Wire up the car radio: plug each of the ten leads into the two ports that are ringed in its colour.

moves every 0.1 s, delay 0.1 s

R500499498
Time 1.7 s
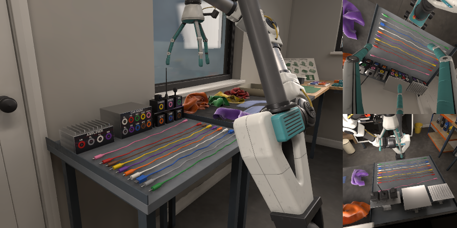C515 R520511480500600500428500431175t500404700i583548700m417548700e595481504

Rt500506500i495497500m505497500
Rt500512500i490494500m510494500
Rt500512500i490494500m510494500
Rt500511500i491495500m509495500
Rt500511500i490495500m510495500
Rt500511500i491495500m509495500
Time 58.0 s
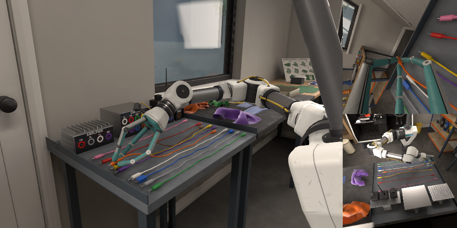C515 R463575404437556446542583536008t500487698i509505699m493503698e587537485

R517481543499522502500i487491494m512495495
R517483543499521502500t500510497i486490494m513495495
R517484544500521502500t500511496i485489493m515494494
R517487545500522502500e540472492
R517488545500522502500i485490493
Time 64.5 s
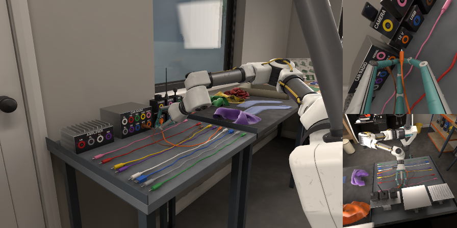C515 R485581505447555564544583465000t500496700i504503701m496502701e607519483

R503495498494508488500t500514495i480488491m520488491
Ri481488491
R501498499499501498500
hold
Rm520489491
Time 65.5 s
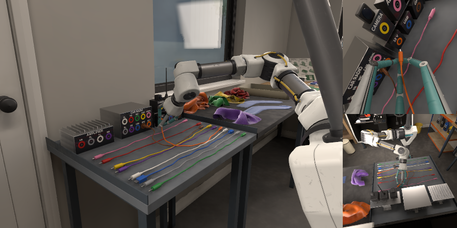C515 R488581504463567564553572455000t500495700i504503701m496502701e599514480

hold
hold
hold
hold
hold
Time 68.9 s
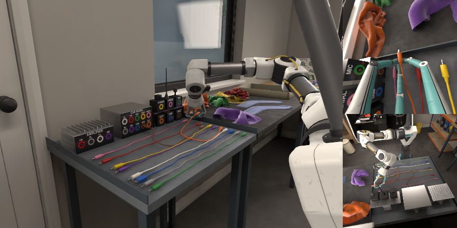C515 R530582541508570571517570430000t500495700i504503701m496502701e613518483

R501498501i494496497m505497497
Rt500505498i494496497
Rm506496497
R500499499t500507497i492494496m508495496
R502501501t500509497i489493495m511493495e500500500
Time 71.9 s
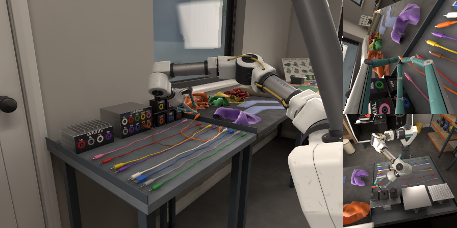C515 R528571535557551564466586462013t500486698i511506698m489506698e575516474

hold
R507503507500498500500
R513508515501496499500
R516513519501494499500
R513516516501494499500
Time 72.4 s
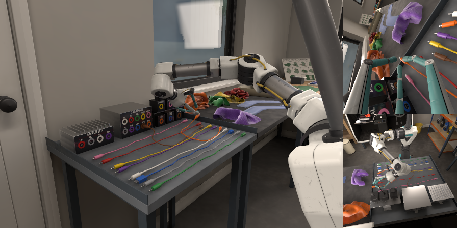C515 R531573538555551566468586461020t500483699i514508699m485509699e577517475

R508516509
R504514503
R501512500
R500511498
R500508498
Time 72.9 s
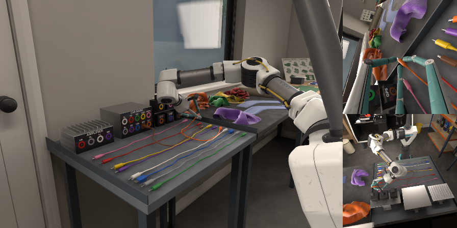C515 R533580542553550569470587460020t500483699i514508699m485509699e581520478

R500505498
hold
hold
R500500499i498499500m501499500
Ri496498500m503498500
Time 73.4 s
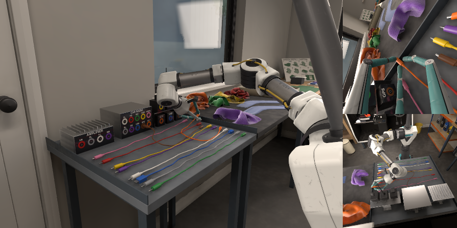C515 R533582542553550569470587460021t500482700i514508699m485509699e581521478

Ri496498500
Ri496498500m503498500
Ri496498500m503498500
Ri496498500m503498501
Ri500501500m504498501
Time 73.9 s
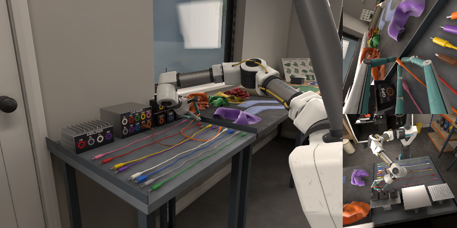C515 R533582542553550569470587460015t500481700i510505700m489506700e581521478

Rt500504499i496498499m503499499
Ri496498498
Rm501499498
Ri497498499
hold
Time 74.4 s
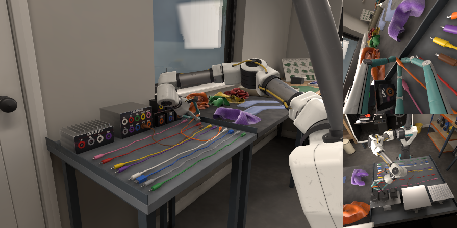C515 R533582542553550569470587460014t500481700i509505699m490505699e581521478

hold
R502492500494501505500
R504486502488503510500
R507483503483504515500
R509486504482505515500i498498499m503499499
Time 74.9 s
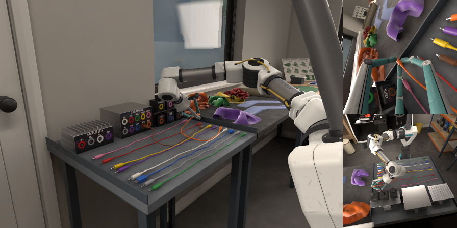C515 R534580542550559563463581454012t500484699i508505700m490505699e583520479

R507494503484504513500
R504500502488503510500
R502502500493501506500
hold
Ri497499499
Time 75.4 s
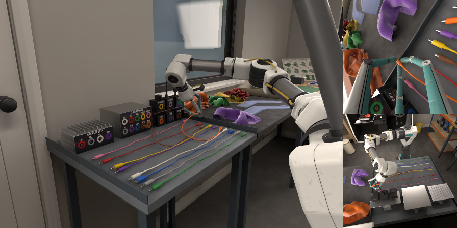C515 R535580543542577548449563442012t500483699i509504699m490505699e591521481

hold
Ri497500499
R500500498501500499500i498500499m501500499
R499502497505500496500t500501500i499500500m501500500
R498504496509500492500t500499500i501500500m499500500
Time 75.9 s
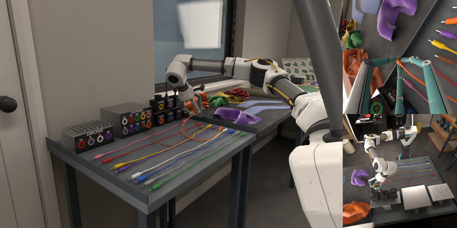C515 R535580543542577548450564442012t500483699i508504699m490505699e591521481

R497506496512500489500t500498500i502501500m499501500
R496507496514500488500t500498500i503501500m498501500
R497507497514500488500t500498500i503501500m497502500e474503493
R498506496514500489500t500499500i503501500
R499503498510500492500m498501500
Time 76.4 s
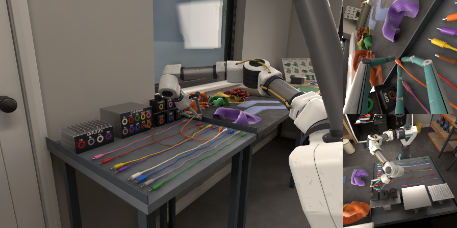C515 R535582542553559561461580455019t500478700i511505699m488507699e584521479

R500501498i501501500
Rt500501499
Ri497500500m501500500
Rt500501500i495499500m503499501
Rt500499500i496498500
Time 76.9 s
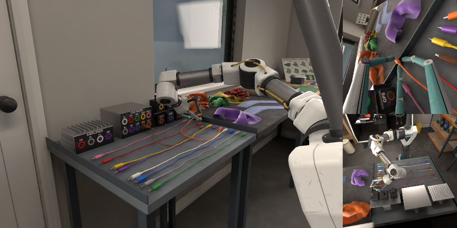C515 R535582542556552564465585461020t500477699i510506699m487507699e580521478

Ri496498500m504498500
Ri496497500m505497500
Ri496498500m505497500
Ri496498500m504498500
Ri497498500m505497500
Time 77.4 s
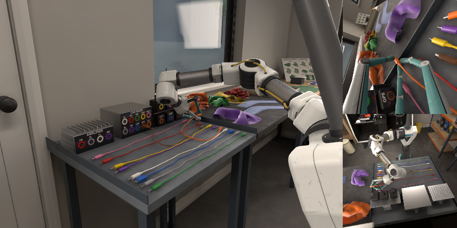C515 R535582542556552564465585461012t500476699i505503700m493504700e580521478

Rt500503499i496498498m504498498
Rt500506499i493496497m508496497
Rt500505499i494497497m506497497
Rt500503500
Rm505498498
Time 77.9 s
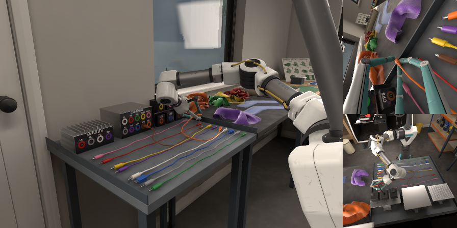C515 R535582542556552564465585461008t500478699i504501699m495502699e580521478

Rt500503499
Rt500504499m506498498
Ri494498498
Rt500505499i492497497m508497497
R499499499t500506498i491496496m509496496
R498499500t500507498
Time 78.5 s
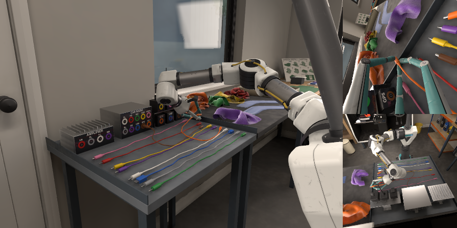C515 R535582542556552564465585461008t500478699i504501699m495502699e580521478

R498499500501500499500i490496496
R499498499503500498500m510495496
R499495498504500497500
R499492498504500496500i490495496
hold
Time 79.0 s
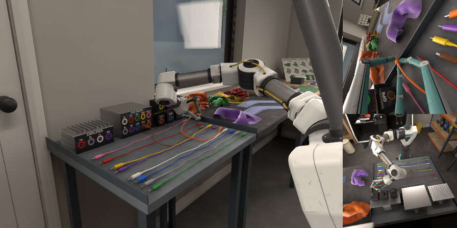C515 R534582543557549566468587463007t500480699i504501699m495502699e577521477

R500495498t500506499
Ri489495496m511495496
hold
Rt500506498
R500497498501499500500t500509497i487494494m513493494
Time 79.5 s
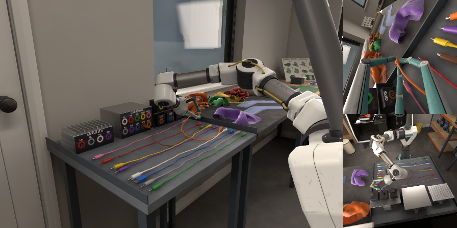C515 R534580543558547566469588465006t500480699i504501699m495502699e577521477

R498492493501492499500t500516495i478489489m522489489
R495487488502485499500t500519493i473486485m527486485
R492480481502479499500
R488477477503478499500t500519494m527485486
R484477473503477498500t500515496i477488489m523487489
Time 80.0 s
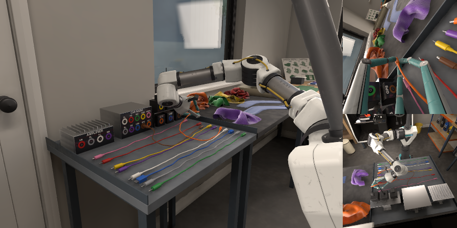C515 R532577540548545575475589462004t500482698i503500699m496502699e582517477

R482478471503477498500t500512497i481490491m519490491
R480479469503477499500
R480481469503478499500
R478483469503478499500e515486496
R478486469502477499500e514488496
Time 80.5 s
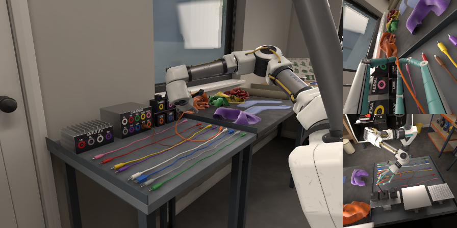C515 R521567528518540590492592461005t500481698i503500699m495502699e593507475

R477489468503477500500
R477492468503477500500
R476496469503477500500
R475497470503477500500e515510509
R475501470503477501500e514514511
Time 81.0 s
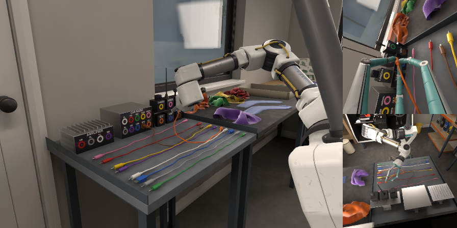C515 R509563515486536592506593465005t500481698i503500699m495502699e599504475

R475505472502477501500
R474509473503477501500
R475513475503477501500
R475519479503476502500
R477524484502476502500e516520511
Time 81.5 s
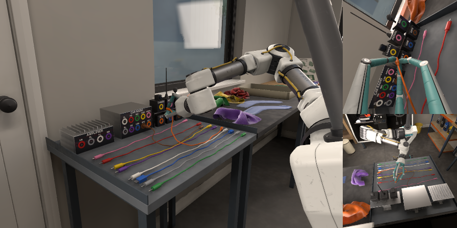C515 R497566504458532585515595471005t500481698i503500699m495502699e602508478

R481528490502476502500e521523512
R484529495502478502500e523524512
R487529499502482502500e518524511
R490526502501488501500e510523510
R493517502e503515506
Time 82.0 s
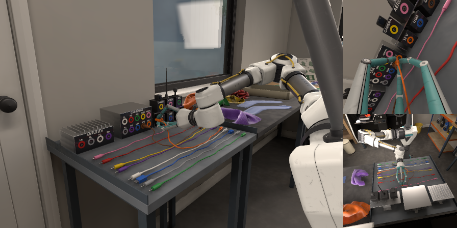C515 R486579499430528566520596481005t500481698i503500699m495502699e611519483

hold
hold
hold
hold
hold
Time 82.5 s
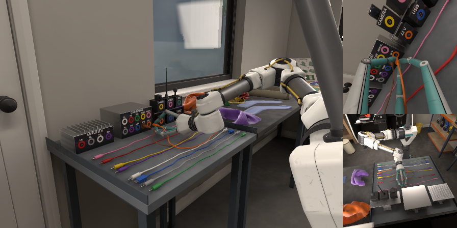C515 R484583500428528564521596482005t500481698i503500699m495502699e611520484

hold
R500498499
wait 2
R497500504500498500500
R493501508500496500500
R492502510e508517506
R492500508e505516506
R493500505
